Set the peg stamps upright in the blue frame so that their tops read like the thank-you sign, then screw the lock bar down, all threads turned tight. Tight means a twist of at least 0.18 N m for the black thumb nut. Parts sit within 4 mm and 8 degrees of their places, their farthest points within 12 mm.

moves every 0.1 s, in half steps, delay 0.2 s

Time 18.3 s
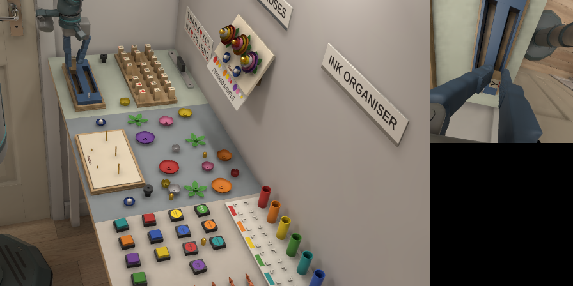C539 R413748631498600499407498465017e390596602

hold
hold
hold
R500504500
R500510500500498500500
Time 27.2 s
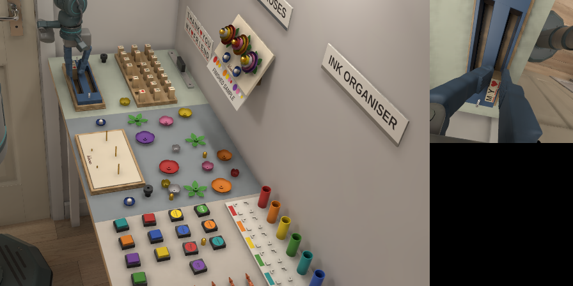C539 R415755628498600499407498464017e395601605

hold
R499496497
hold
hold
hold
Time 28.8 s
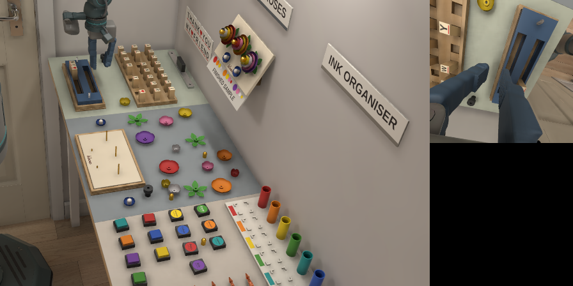C539 R437746629498600500407498465026e400599598

R617498510
R615498509
R615498509
R610498510
R601500509500502496500
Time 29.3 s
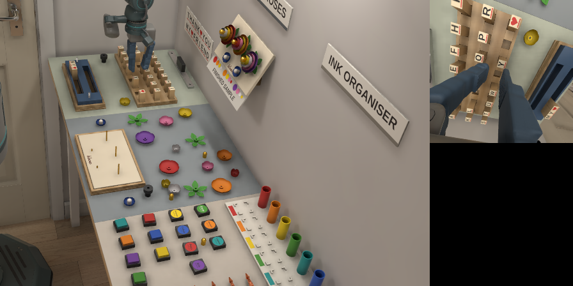C539 R467746632498600500407498464026e413610596

R574506506
R547512504
R521512501
R504508500
R497502501
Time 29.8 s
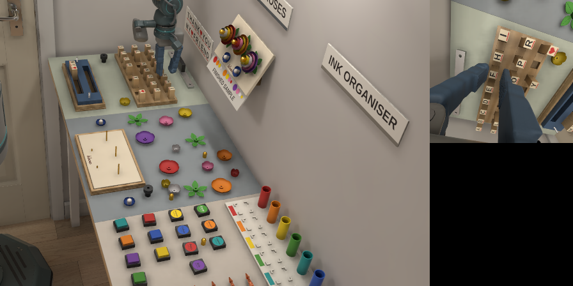C539 R488748634499600500406499465026e423624596

R497500501
hold
hold
hold
R497502501
R499508502500498500500
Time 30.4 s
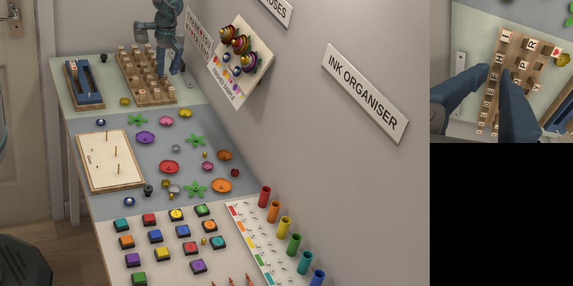C539 R488749634500600500406500465026e424625596

R499518502
R500524500
R498524499
R500518500
R498510499
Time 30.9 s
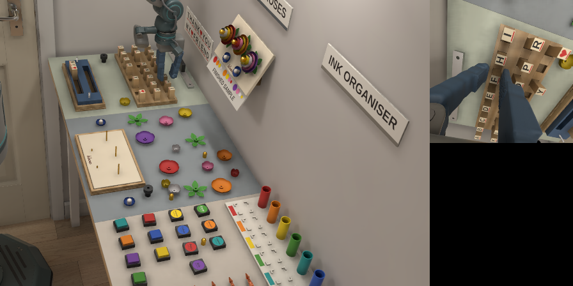C539 R489753634500600500407500464026e425628597

R498504499
hold
hold
R498496499500500500474
hold
hold
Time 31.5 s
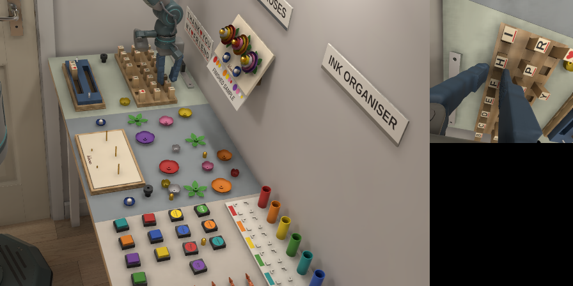C539 R489756634500600500407500464026e426630597

R497498501
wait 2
R498498499
R498496499
R498486499
R498472499
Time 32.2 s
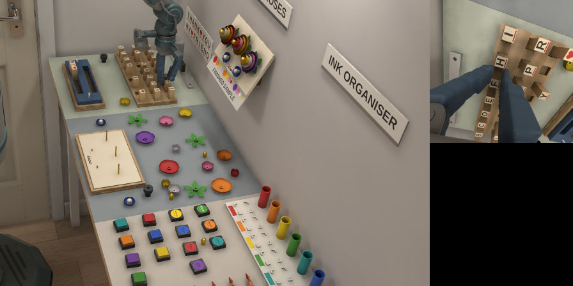C539 R489756634500600500407500464017e426630597

R498446499
R494430498
R482434495
R460452492
R432474488
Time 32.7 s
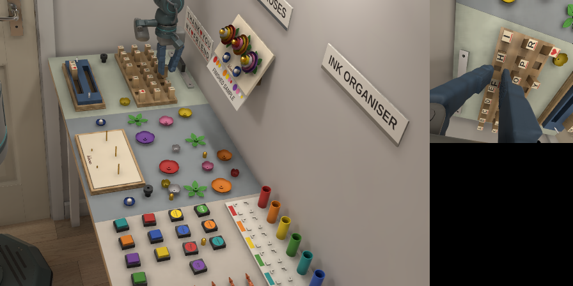C539 R488745634500600500407500464017e423624596

R409490483
R392498479
R385498477501500503500
R383498476
R383500476
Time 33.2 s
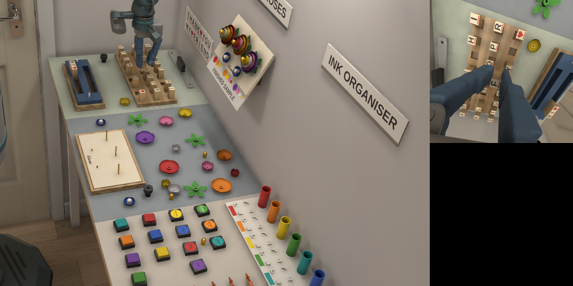C539 R468741630501600500407501464017e414609594

R383500476
R383500476
R385500477500500504500
R388500479
R402504483
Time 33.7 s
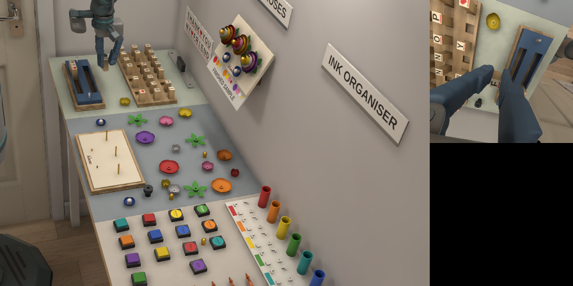C539 R437741624500600500407500464017e400597593

R420510488
R448524496
R473530505
R491526504
R497512501
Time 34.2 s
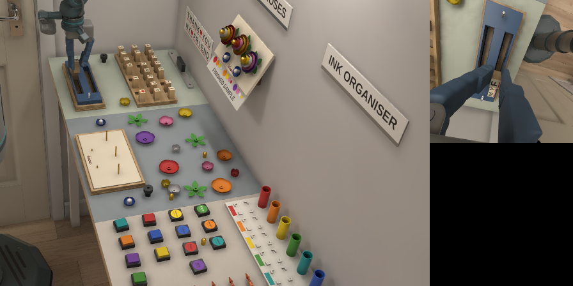C539 R417745622499600500407499465017e392593595

R499504497
hold
hold
R498498499
hold
hold
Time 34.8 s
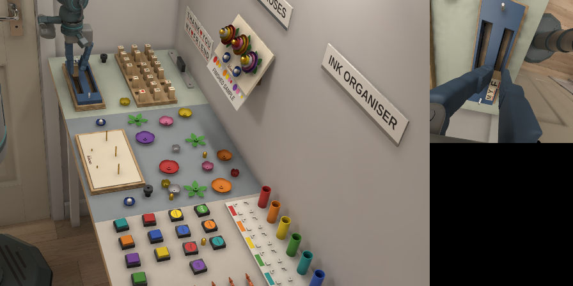C539 R417748622498600500407498464017e394595598

R498504499500498500500
R498510499
R497518501
R497520501
R496522502
R498520503
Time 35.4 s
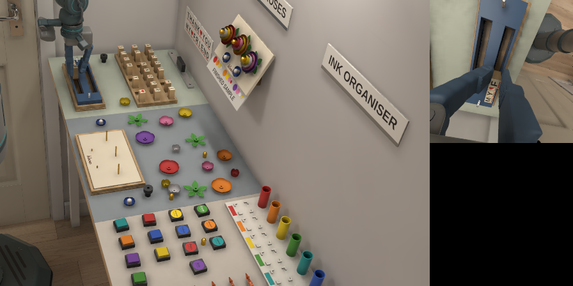C539 R416751623498600500407498464017e395597600

R499512502
R498504499500500500510
R498498499500500500509
R497498498
hold
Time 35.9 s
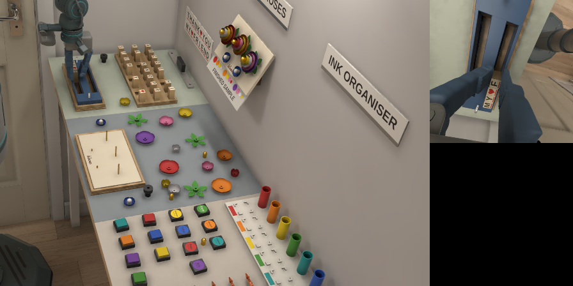C539 R416755623498600499407498464017e397601603

hold
hold
R499486497
R499474497
R502458497
R510452495
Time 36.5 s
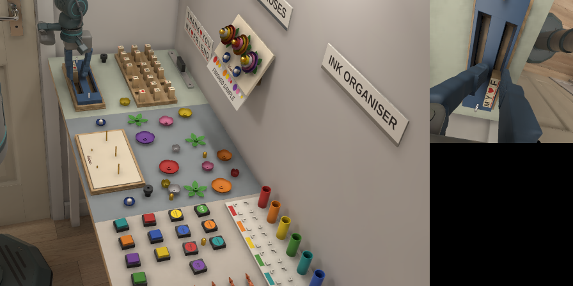C539 R416754623498600500407498464026e396600602

R534464491
R560482488
R586494483
R600498480501502498500
R607498477
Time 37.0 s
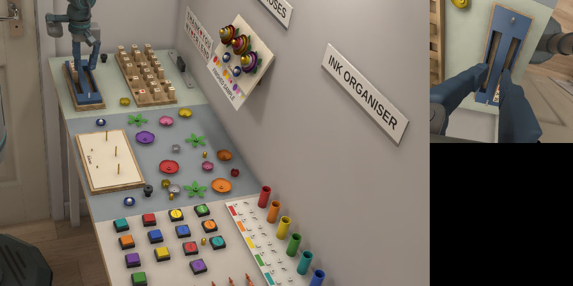C539 R425746622498600500407498464026e396595596

R609498477499500497500
R611498478
R610498480499500497500
R610498480
R608498478
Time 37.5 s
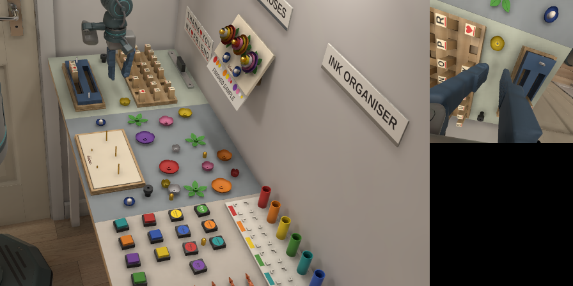C539 R453746616498600500407498464026e409601589

R603498480
R592500482499502497500
R570506487
R543512492
R519512496
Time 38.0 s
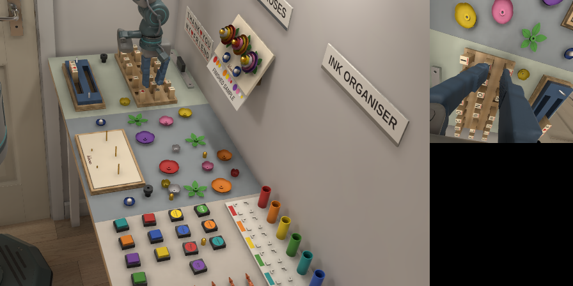C539 R480746611499600500406499465026e421611584

R503506499
R497502501
hold
R497500501
hold
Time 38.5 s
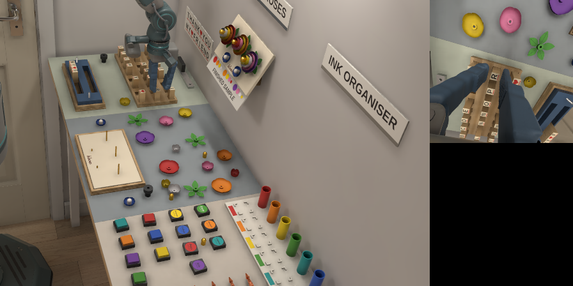C539 R484749610499600500406499465026e424616584

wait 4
R497496501
hold
hold
hold
R497502501
R499508502
R499518502
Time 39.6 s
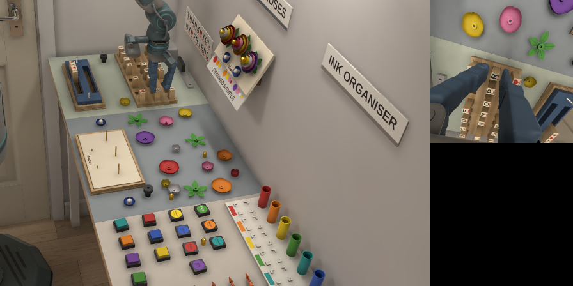C539 R484749610499600500406500465026e424616584

R497524501
R498522499
R500516500
R500508500
R497504501
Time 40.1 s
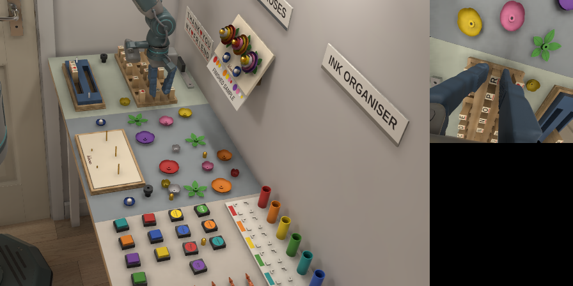C539 R484754611499600500406499465026e426619585

hold
R497498501501498498474
hold
R498496499500500500500
hold
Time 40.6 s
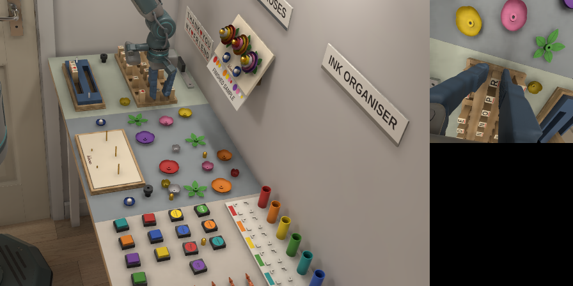C539 R484756611500600500407500464026e427620585

hold
R496498500
hold
hold
hold
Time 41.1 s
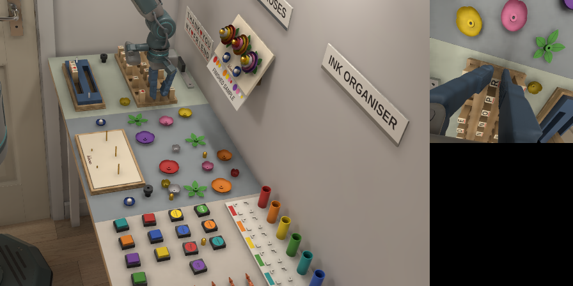C539 R484756610500600500407500464017e427620585

R497488501
R498474499
R498450499
R496434500
R485434502
R470448502
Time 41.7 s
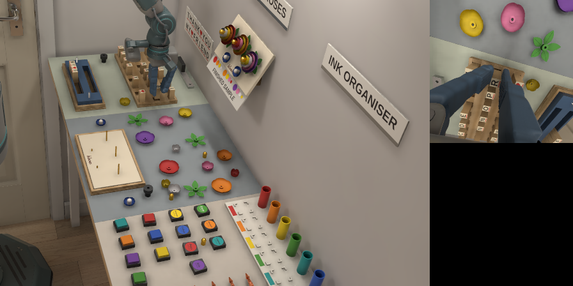C539 R484751610500600500407500464017e425617584

R445470505
R420488506
R400498508
R390498509
R388498509
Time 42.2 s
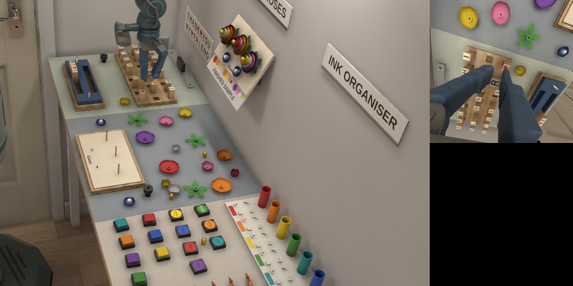C539 R474740611500600500407500464017e416606583

R388500509501500503500
R389500508
R389500508
R390498509501498503500
R393500508
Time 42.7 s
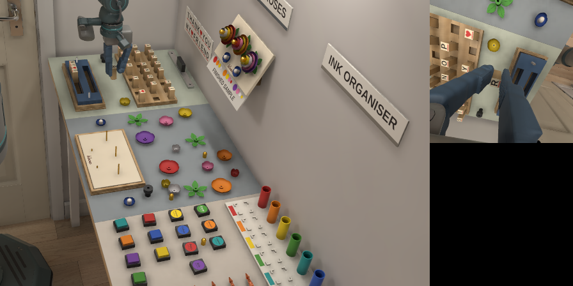C539 R446741614500600500407500464017e404596587

R409506509
R427514511
R453524511
R476528508499500502500
R492522505
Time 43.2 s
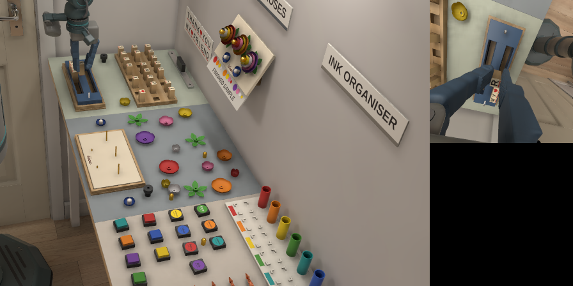C539 R421743617499600500407499464017e393591592

R499512502
R498504499
hold
hold
hold
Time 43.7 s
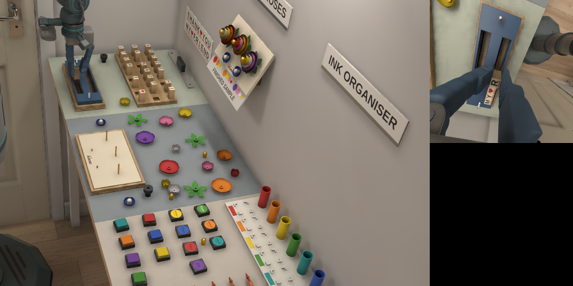C539 R418748618499600499407498464017e395595596

hold
hold
R502500497
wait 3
R498504499
R497510501
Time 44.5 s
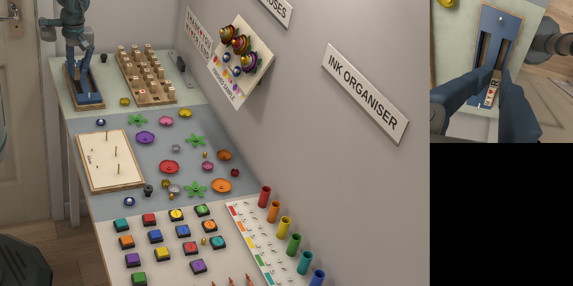C539 R419748618499600499407498464017e395595596

R496516502
R495520504
R498522503
R498520503
R497510501
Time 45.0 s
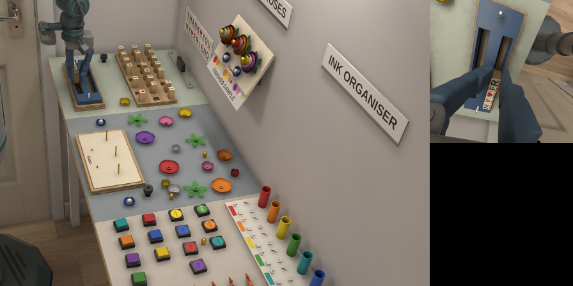C539 R418753619499600499407498464017e397598598

R498504499500500500510
R498500496500500500509
hold
hold
hold
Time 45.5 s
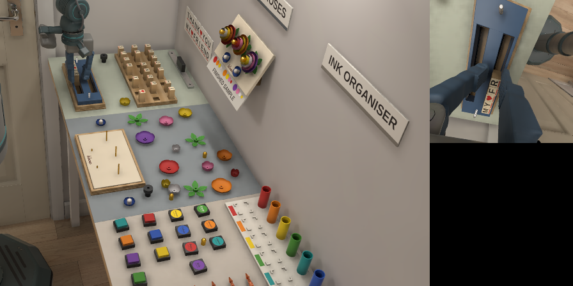C539 R418755619499600499407498464026e398600600

hold
R498488499
R497474498
R501460498
R511454498
R534464495
R557480496
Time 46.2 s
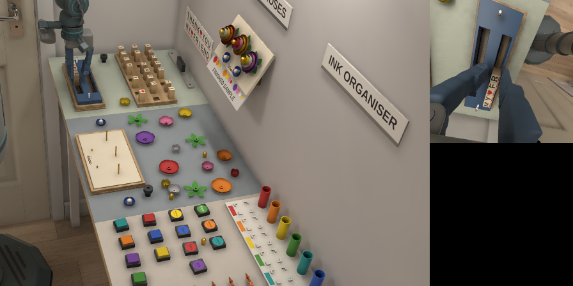C539 R418750619499600499407498464026e396597598

R581494495
R599498494
R607498492501502498500
R609496493
R609496493
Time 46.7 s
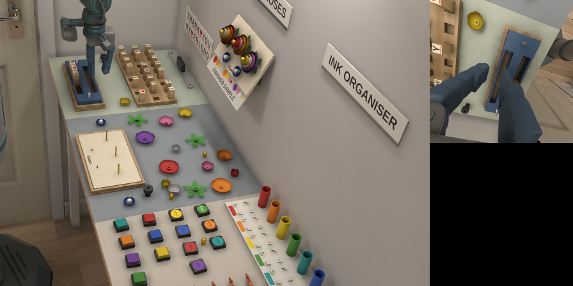C539 R437746618498600500407498464026e401597592

R609498493
R608498495499500497500
R608498495
R608498495
R606498493
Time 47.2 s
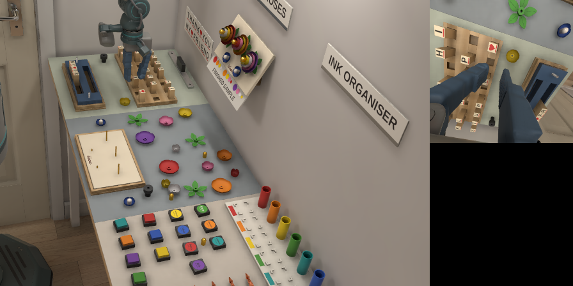C539 R466746616498600500407498464026e414606588

R600498495
R589500494500500496500
R566506497
R542510498
R517510499
